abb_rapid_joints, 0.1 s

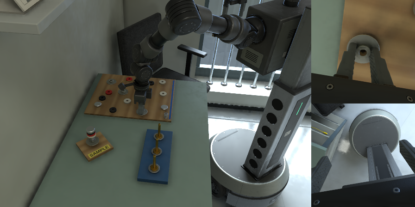R joints 140 -5 -93 112 -60 42 -142, 312 56 1075, 0 0 -100, 0 -100 0, 110. L joints 15 119 -70 108 -33 13 -36, 172 691 810, 0 0 -100, 78 -63 0, 23. Torso joints 636. Base. Camera -642 1152 1616, 64 -42 -64, -53 -85 2
T_ROB_R: MoveAbsJ [139.9,-4.8,-92.6,112.1,-59.8,42.1,-142.4], vmax, fine, tool0;
T_ROB_R: g_MoveTo 110.0;
T_ROB_L: MoveAbsJ [14.7,119.0,-69.8,108.2,-32.8,12.8,-36.1], vmax, fine, tool0;
T_ROB_L: g_MoveTo 22.8;
Set_torso [636.0];
Set_base [0.0,0.0,0.0];

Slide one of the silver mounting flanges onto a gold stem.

T_ROB_R: MoveAbsJ [139.9,-4.8,-92.5,112.2,-59.8,42.1,-142.3], vmax, fine, tool0;
T_ROB_L: MoveAbsJ [16.4,122.9,-74.1,108.2,-30.6,15.9,-38.7], vmax, fine, tool0;
T_ROB_L: g_MoveTo 16.9;
